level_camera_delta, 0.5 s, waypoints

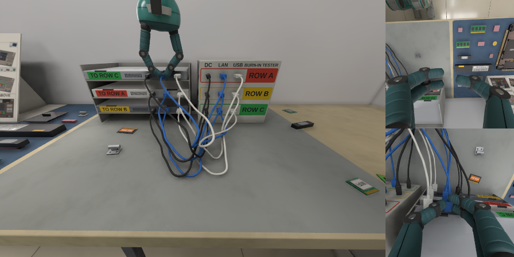R -82 30 365, -9 99 5, -98 -8 -19, 4, tips 0 -14 145, 12 5 144, -12 9 147. L -360 -54 205, 1 100 10, -100 0 10, 19, tips 0 19 129, 12 -18 131, -12 -17 130. Base. Head 0 29. Camera 190, 0 48 88, 100 0 0

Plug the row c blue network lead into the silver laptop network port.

R499500502502500500496t500509495i500501500m500496496 L499501502500500500501t500501500i500500500m500500500 B500500500 E501500
